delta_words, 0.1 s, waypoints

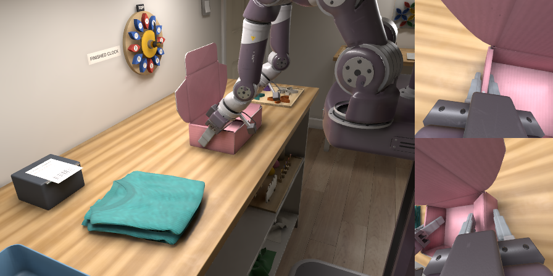R 84 430 1147, -69 72 -7, 31 38 87, 43. L -21 462 945, -54 81 23, 46 5 89, 16. Base. Camera 492, -1 43 90, 100 3 0

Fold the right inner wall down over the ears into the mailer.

R down 18 tipaway 8 tipright 5 close 9 L down 2 away 1 tipaway 0 close 1 B500500500
